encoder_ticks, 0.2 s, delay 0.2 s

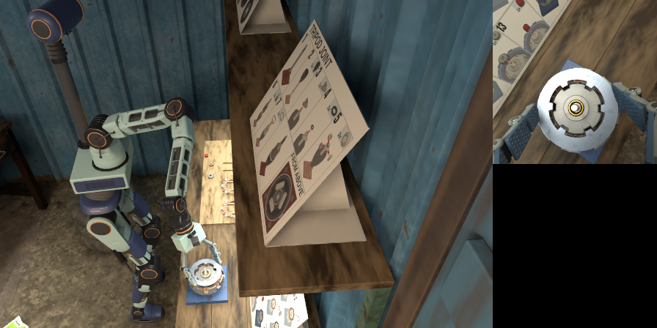R joints 13 68 -63 103 -79 -48 -73, 384 -510 902, 29 -35 -89, -76 -64 0, 109. Torso joints 421. Base. Camera 434 -1378 2135, 9 75 -65, 99 -14 -2
2195,2823,1332,3214,1152,1499,1217,109,421,0,0,2048

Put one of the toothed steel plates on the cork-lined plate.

2197,2825,1335,3215,1157,1498,1208,100,421,0,0,2048
